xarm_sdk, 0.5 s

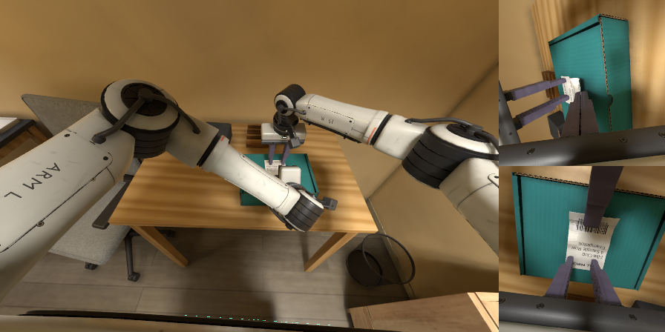R 599 -74 95, 14 0 -99, -6 100 0, 34. L 509 -76 101, 77 4 -64, -64 -4 -77, 0. Base. Head 3 49. Camera 148 4 573, 66 3 -75, 5 -100 0
right.set_servo_cartesian([598.5, -74.1, 94.8, -179.8, 7.9, -176.7])
right.set_gripper_position(227)
left.set_servo_cartesian([509.3, -75.7, 101.4, -129.8, 0.1, -86.7])
left.set_gripper_position(2)
base.move(0.0, 0.0, 0.0)
head.move(2.9, 48.7)

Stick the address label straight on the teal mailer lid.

right.set_servo_cartesian([596.3, -71.7, 92.0, -180.0, 8.1, -176.7])
right.set_gripper_position(232)
left.set_servo_cartesian([505.2, -75.9, 104.0, -129.8, 0.0, -86.8])
left.set_gripper_position(66)
base.move(0.2, 0.1, 0.0)
